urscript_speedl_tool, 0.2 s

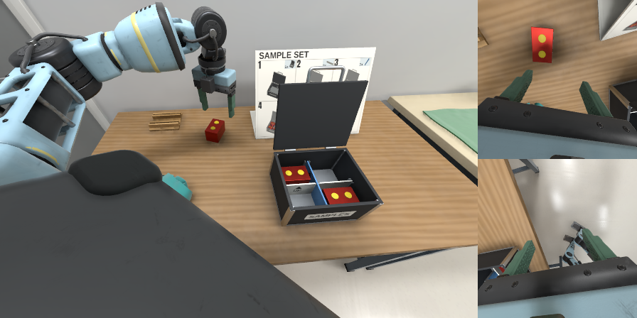R 422 288 -8, 0 100 0, 8 0 -100, 85. L -66 312 467, 1 100 -1, 90 -1 -43, 85. Base. Head 36 50. Camera 466, 0 77 64, 100 0 0

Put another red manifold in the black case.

speedl(in_tool([0.000, 0.000, 0.000, 0.00, 0.00, 0.00]), a=5) # right
rq_move(57) # right
speedl(in_tool([0.104, -0.187, 0.076, 0.00, 0.03, -0.50]), a=5) # left
rq_move(59) # left
set_base([0.000, 0.000, 0.00])
set_head([0.00, 0.00])
